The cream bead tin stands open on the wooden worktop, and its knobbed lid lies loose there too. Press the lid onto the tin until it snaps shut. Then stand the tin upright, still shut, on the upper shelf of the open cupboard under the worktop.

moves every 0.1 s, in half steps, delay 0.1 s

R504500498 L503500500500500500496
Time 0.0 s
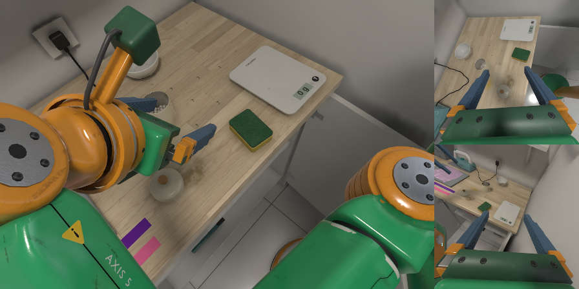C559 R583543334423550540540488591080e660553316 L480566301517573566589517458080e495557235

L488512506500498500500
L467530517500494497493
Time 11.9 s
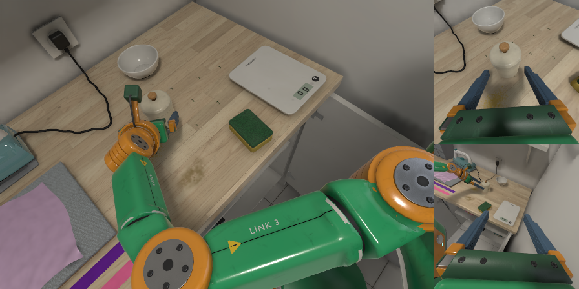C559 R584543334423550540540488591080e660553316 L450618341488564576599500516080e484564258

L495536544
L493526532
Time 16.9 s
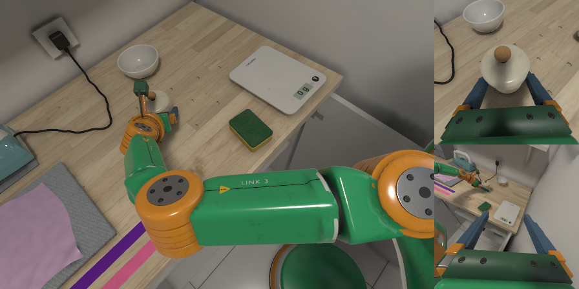C559 R583543334423551540539488591080e660553316 L448627351488564575599500516069e482565269

hold
hold
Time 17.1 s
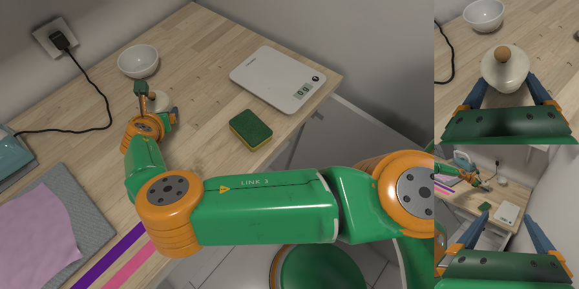C559 R583543334423551540539488591080e660553316 L448627351488564575599500516069e482565269

hold
hold
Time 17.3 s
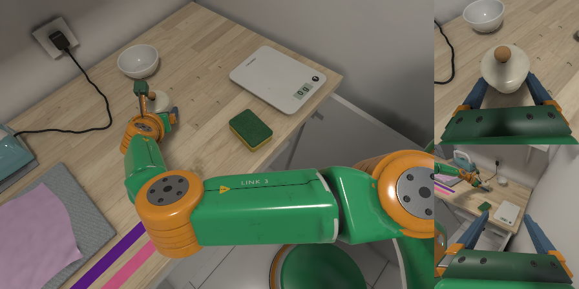C559 R583543334423551540539488591080e660553316 L448627351488564575599500516069e482565269

hold
hold
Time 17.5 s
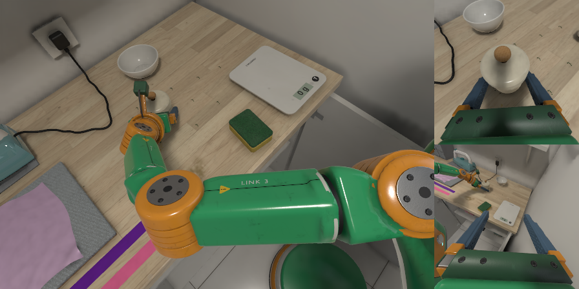C559 R583543334423551540539488591080e660553316 L448627351488564575599500516069e482565269

hold
hold
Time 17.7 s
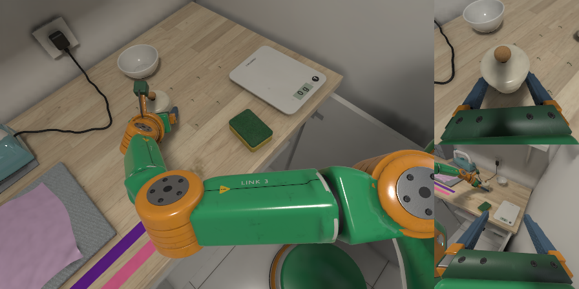C559 R583543334423551540539488591080e660553316 L448627351488564575599500516069e482565269

hold
hold
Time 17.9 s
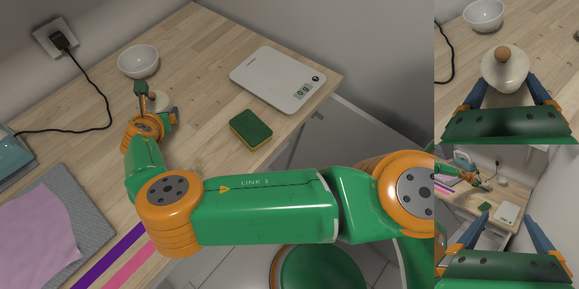C559 R583543334423551540539488591080e660553316 L448627351488564575599500516069e482565269

hold
hold
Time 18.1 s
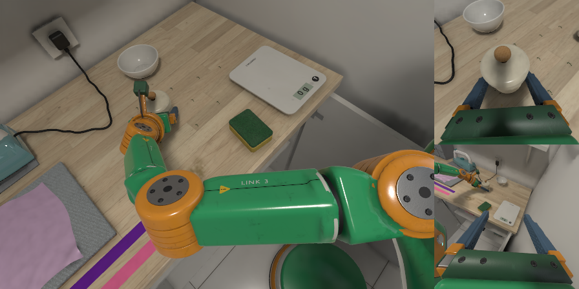C559 R583543334423551540539488591080e660553316 L448627351488564575599500516069e482565269

hold
hold
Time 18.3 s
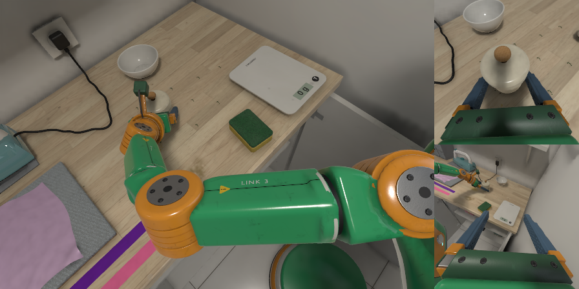C559 R583543334423551540539488591080e660553316 L448627351488564575599500516069e482565269

L507494498
L516474495501504498500
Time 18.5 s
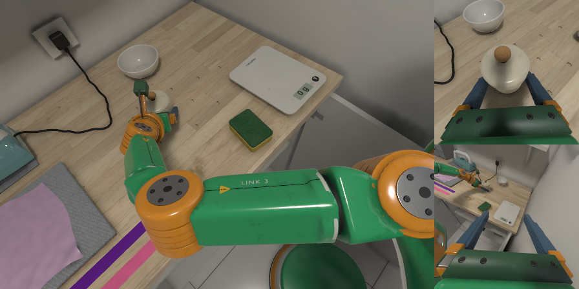C559 R583543334423551540539488591080e660553316 L448626351488564575599500516069e482565268

L533454490501508498500
L557440481500516500497
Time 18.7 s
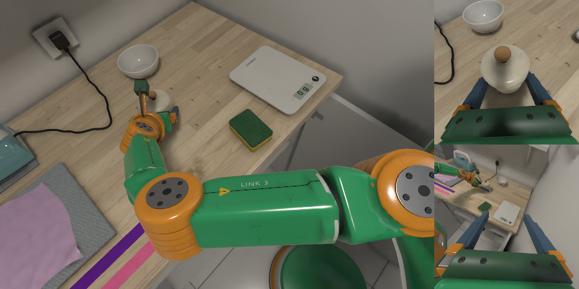C559 R583543334423551540539488591080e660553316 L450623351489564576599500514069e482565265

L582434477500522500500
L601436476500526500500
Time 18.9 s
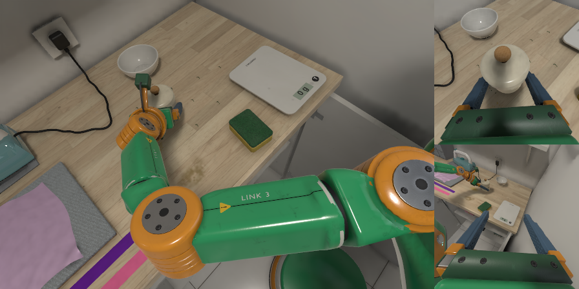C559 R583543334423551540539488591080e660553316 L458615348495565576600500506069e483563258

L610444478501530498500
L614454481501530498500
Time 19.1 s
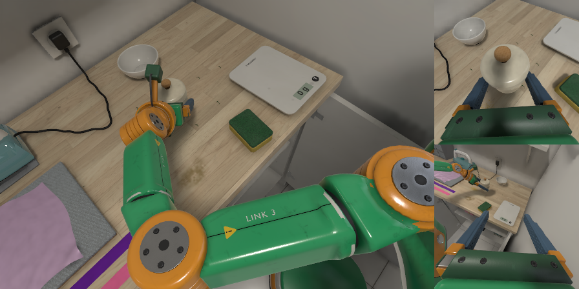C559 R584543334423551540539488591080e660553316 L466611346500565576600501499069e485562253

L616458485501530498500
L619462492501530498500
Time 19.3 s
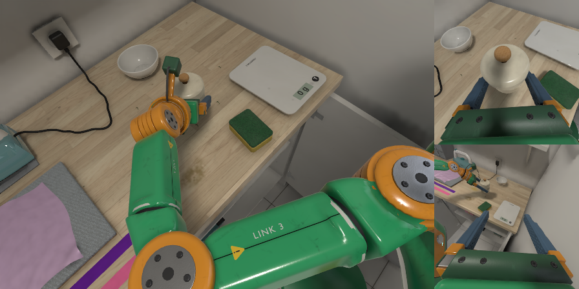C559 R583543334423551540539488591080e660553316 L481605344509565576599501487069e486560250

L620466498501530498500
L620472503500528497500
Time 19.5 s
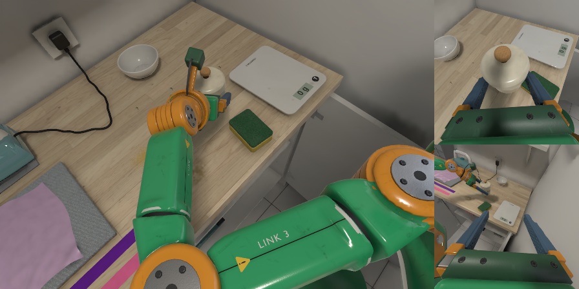C559 R583543334423551540539488591080e660553316 L490602344515565575598501479069e486559250

L621474509500528497500
L622482514501526498500e485504544
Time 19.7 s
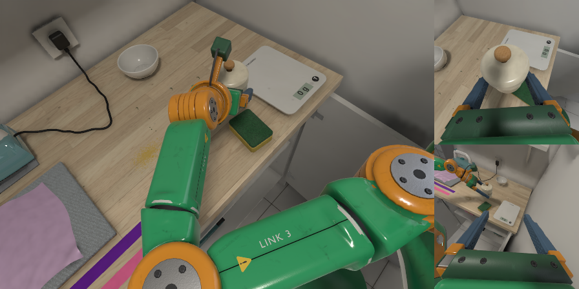C559 R584543334423551540540488591080e660553316 L502600345522565573595501470069e485558252

L622488517501526498500
L621496519502526497500
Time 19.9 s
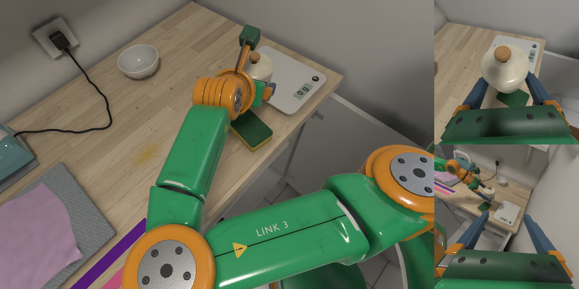C559 R584543334423551540540488591080e660553316 L514598347528565570592501462069e483559258

L621504516502526497500
L621516509501526498500
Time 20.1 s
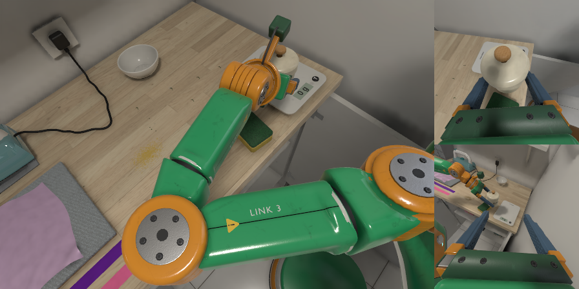C559 R583543334423551540540488591080e660553316 L526599350535565568589500454069e482559267

L617528501501526498500
L611542489501526498500
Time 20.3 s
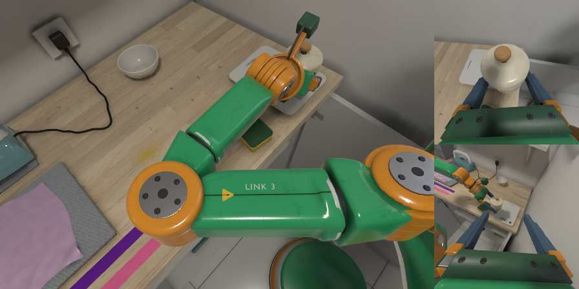C559 R584543334423551540540488591080e660553316 L541602351542565563583500444069e482561276

L604554478501528498500
L594568466501526498500
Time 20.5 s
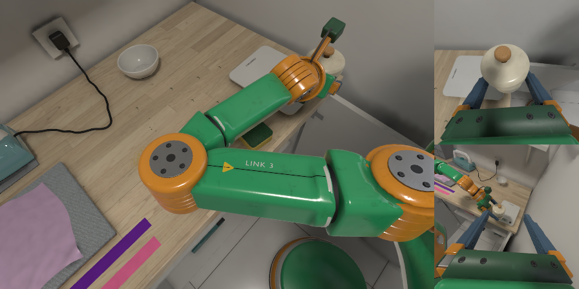C559 R584543334423551540540488591080e660553316 L550606351546565561579501439069e484564284

L578578456498522499500e520536550
L563584450498518499500
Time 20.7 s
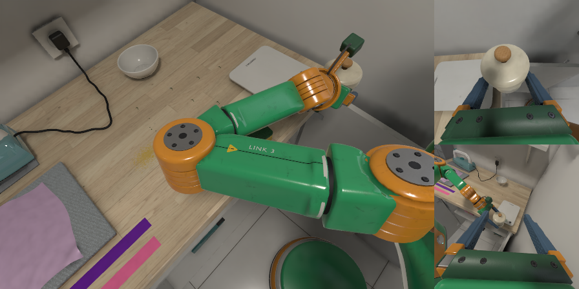C559 R584543334423551540540488591080e660553316 L559614348552564557573501432069e486568289

L547586448498514499500
L528570456500506497500e513560490
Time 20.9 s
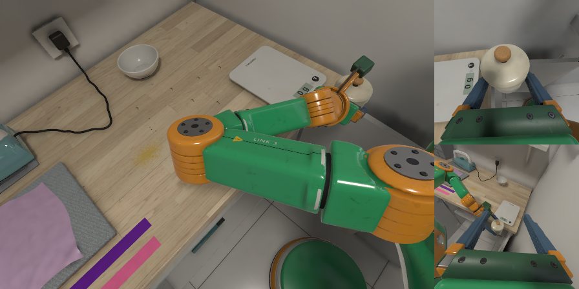C559 R584543334423551540540488591080e660553316 L565626342555564553569500427069e488573291

L510548470500500497500e509564464
L501538478500496500500e510566447
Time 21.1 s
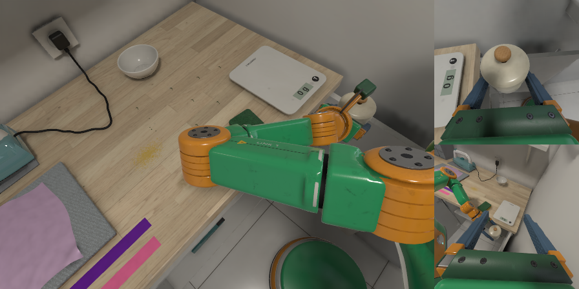C559 R584543334423551540540488591080e660553316 L567630339556564553568500427069e488580288

L497536480500494500500e515562441
L496536482500494500500e520556437
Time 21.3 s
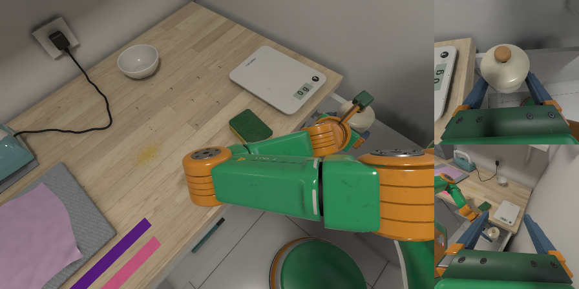C559 R584543334423551540539488591080e660553316 L567634337555564553569500428069e490587281

L489542482500490500500e527558420
L476550482500484500500e539556402
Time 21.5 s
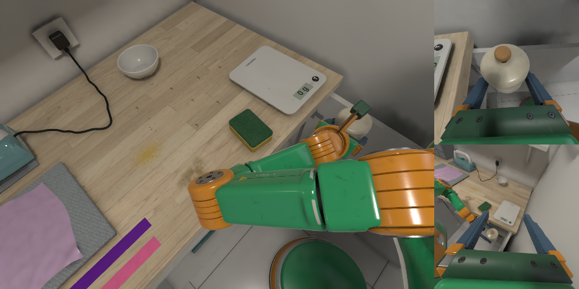C559 R584543334423550540539488591080e660553316 L566639335555564554570500429069e493593274

L466556479500480500500e547544398
L457562477499476502500e554532398
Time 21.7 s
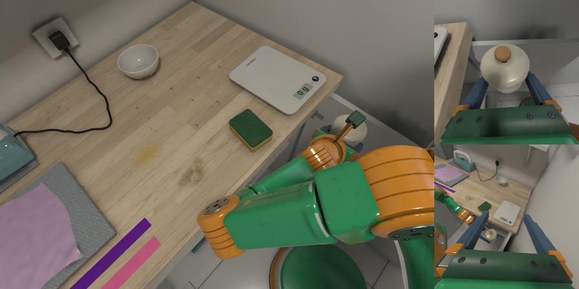C559 R584543334423550539539489591080e660553316 L562646332551564558575499434069e497597263

L441572475499468502500e565522401
L426576475499462502500e566512409
